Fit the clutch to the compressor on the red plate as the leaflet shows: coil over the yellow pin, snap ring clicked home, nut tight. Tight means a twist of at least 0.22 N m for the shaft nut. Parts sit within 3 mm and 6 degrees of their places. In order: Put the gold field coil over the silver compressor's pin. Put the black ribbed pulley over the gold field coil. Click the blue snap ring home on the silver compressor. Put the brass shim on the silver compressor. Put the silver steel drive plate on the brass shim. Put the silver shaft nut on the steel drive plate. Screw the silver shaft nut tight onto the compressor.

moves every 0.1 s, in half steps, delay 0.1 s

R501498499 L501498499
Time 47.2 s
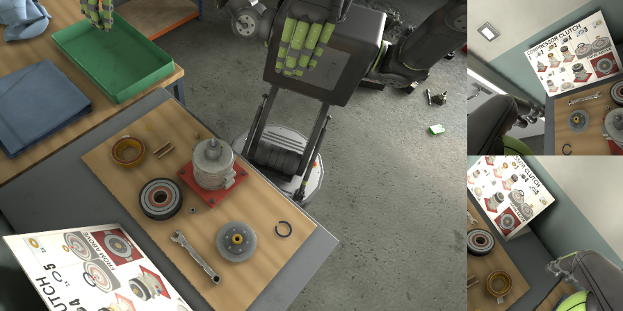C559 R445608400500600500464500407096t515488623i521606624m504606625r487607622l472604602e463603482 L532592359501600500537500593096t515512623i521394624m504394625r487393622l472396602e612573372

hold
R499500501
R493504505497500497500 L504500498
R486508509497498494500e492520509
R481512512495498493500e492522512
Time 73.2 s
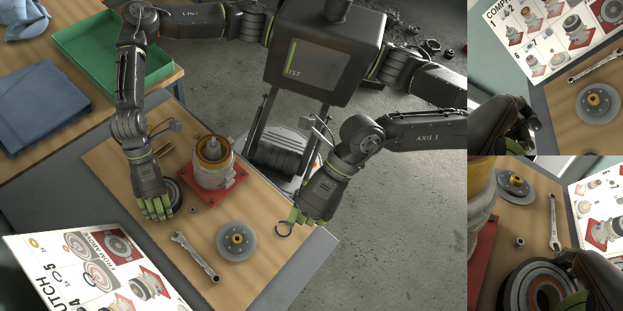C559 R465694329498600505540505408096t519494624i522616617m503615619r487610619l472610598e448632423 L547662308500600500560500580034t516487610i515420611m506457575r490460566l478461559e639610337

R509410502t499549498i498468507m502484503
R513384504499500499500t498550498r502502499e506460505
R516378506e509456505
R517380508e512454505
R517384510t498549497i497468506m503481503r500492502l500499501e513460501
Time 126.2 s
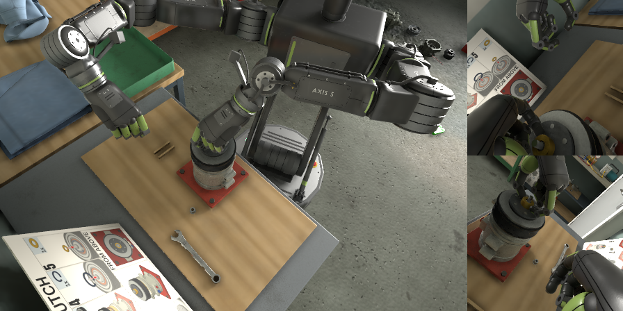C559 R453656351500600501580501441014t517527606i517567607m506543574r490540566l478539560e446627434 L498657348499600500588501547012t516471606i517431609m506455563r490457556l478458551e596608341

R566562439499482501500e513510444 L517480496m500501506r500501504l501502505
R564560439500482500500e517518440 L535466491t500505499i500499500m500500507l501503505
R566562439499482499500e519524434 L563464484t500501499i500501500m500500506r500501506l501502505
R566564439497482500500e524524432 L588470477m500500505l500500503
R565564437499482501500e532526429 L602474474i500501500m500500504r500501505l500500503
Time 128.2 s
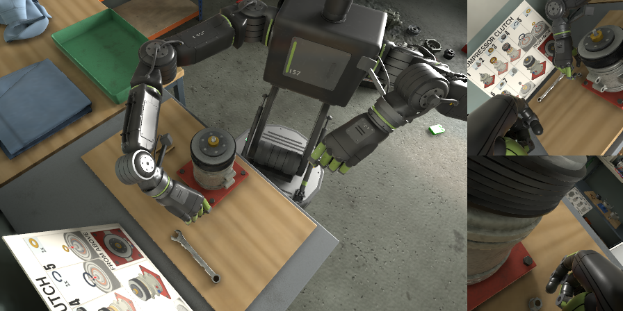C559 R486695318500600500595500470014t517527606i517567607m506543574r490540566l478539560e461641397 L560642330499600500588500547021t516478606i517428608m506456574r490460566l479461559e656613341

hold
L499498501
hold
hold
hold
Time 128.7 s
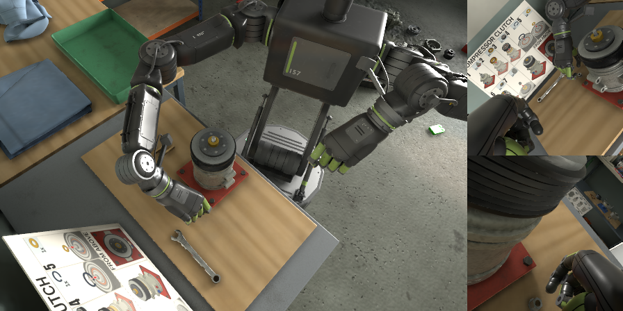C559 R486695318500600500595500470014t517527606i517567607m506543574r490540566l478539560e461641397 L560642330500600500588500547021t516478606i517428608m506456574r490460566l479461559e656613341

R503500503
R503504503
R502508504
R502510504499500499500
R503510503
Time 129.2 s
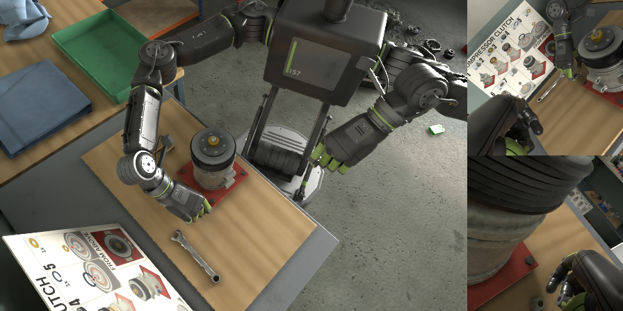C559 R487696319500600500595500470014t517527606i517567607m506543574r490540566l478539560e461641398 L560642330500600500588500547021t516478606i517428608m506456574r490460566l479461559e656613341

R501508501
R501508501
R500510503
R500510503
R500510503
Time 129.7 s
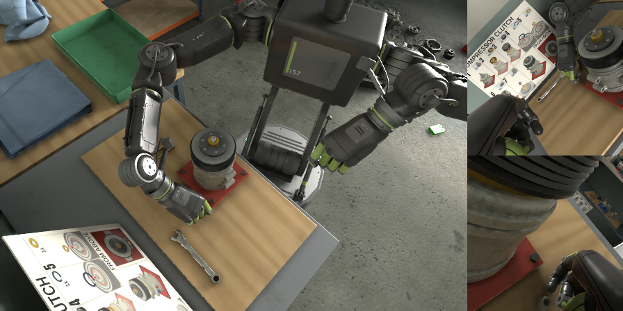C559 R487699319500600500595500470014t517527606i517567607m506543574r490540566l478539560e461643398 L560642330500600500588500547021t516478606i517428608m506456574r490460566l479461559e656613341

R501508501
R501508501
hold
R501498501
hold
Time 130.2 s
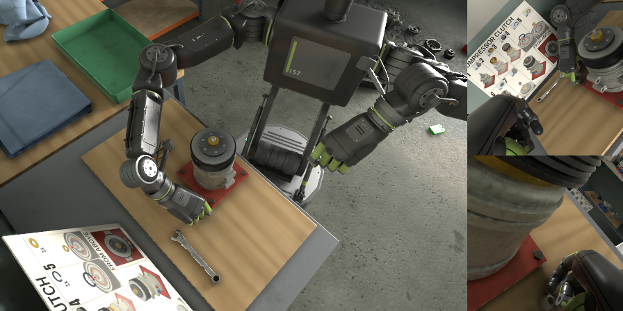C559 R487701319500600500595499470014t517527606i518567607m506543574r490540566l478539560e461645398 L560642330500600500588500547021t516478606i517428608m506456574r490460566l479461559e656613341

Rt500499501
Ri499501501
hold
R499498501i499501501
Rt500505500i500496501
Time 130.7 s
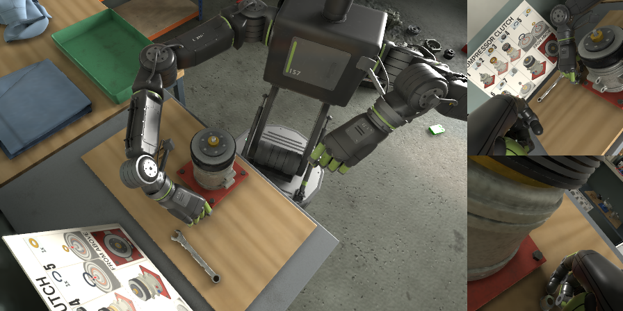C559 R487701319500600500595500470014t517526606i517567607m506543574r490540566l478539560e461644398 L560642330500600500588500547021t516478606i517428608m506456574r490460566l479461559e656613341

R499500499
Ri501495500
R499500499i501495500
Ri501495500
Rt500501500i500495500
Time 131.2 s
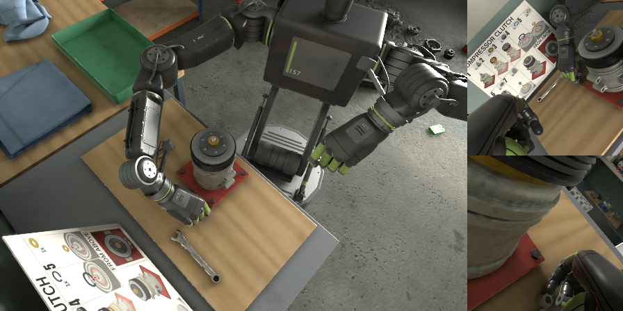C559 R487701318500600500595499470007t517531606i518562608m506543574r490540566l478539560e461645397 L560642330500600500588500547021t516478606i517428608m506456574r490460566l479461559e656613341

R500500503t500502500i500495500
Rt500503500i500495500
Rt501504500i501495500
Rt501501499i501498499
Rt501504497i501495497m500500498r500501498l501501498
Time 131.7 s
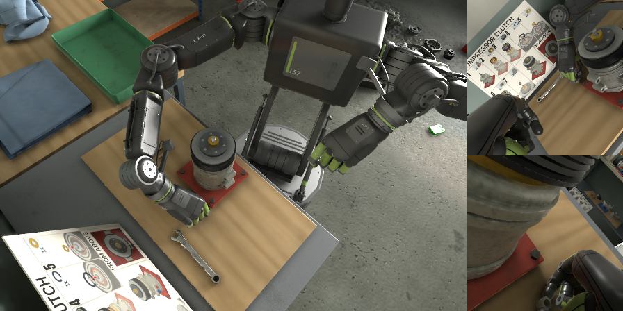C559 R487701318500600500595499470004t517532607i518559609m506543574r490540566l478539560e461645397 L560642330499600500588500547021t516478606i517428608m506456574r490460566l479461559e656613341

Rt501507495i501492495m500500497r500500497
Rm500500497l501501497
Rt500508496m500500497r500500497
R500492503i502491496m500500497r500500497l500500498
R500482503m500500497r500500497l500500498
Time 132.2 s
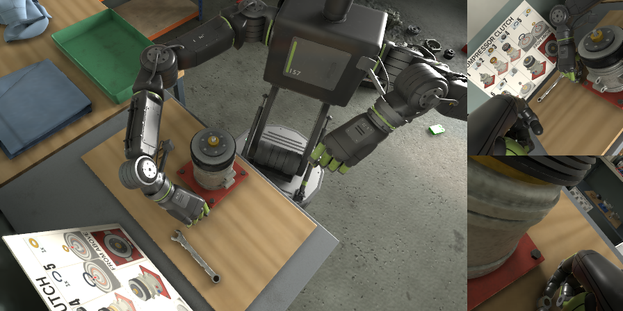C559 R487701318500600500595500470004t518533606i518559608m506543570r490540562l479540557e461645397 L560642330500600500588500547021t516478606i517428608m506456574r490460566l479461559e656613341

R502466504500496500500t500507497i501492496m500500497r500500497l500500498
R505450510500494500500t500504498i500494497m500500497l500501498
R509430514500490500500t500503498i500495497m500500497r500501497l500501498
R511416521501486499500i501495497m500501498l500501498
R513406525501482499500e503456503
